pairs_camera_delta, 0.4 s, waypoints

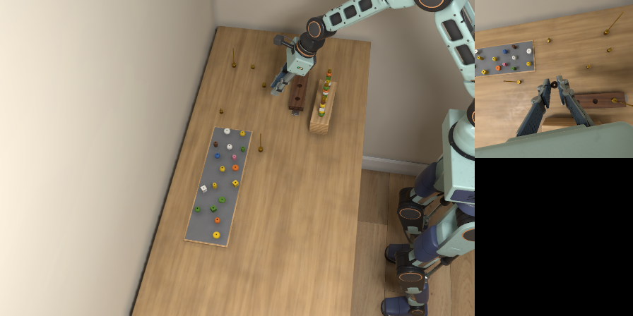R 125 -227 1752, -40 50 77, 3 -83 56, 18. Base. Camera 1468, -3 -56 -83

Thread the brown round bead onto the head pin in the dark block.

position x=+66 y=-96 z=+59 rotation rx=+0.1 ry=+1.9 rz=+2.1 grip=-2
